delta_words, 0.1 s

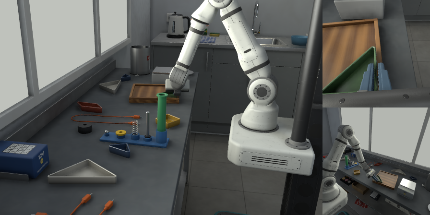R 85 501 1593, 1 59 81, 100 0 -1, 7. Base. Camera 546, 1 34 94, 100 -2 0

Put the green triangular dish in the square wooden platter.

R right 1 tipaway 0 open 14 B500500500
